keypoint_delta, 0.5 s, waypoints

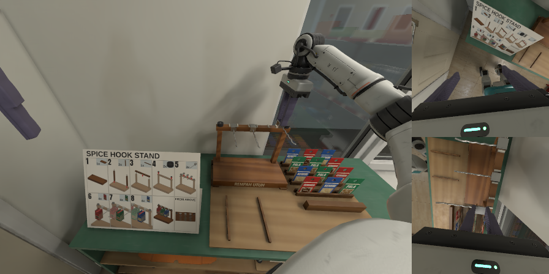R 307 293 517, -1 100 -1, 5 1 100, 28. L -303 107 134, 0 100 0, 87 0 50, 128. Base. Head -30 36. Camera 1386, 0 59 81, 100 0 0

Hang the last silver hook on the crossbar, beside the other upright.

R487509534502501512501499492 L500500500500500500500500500 B500500500 E501500
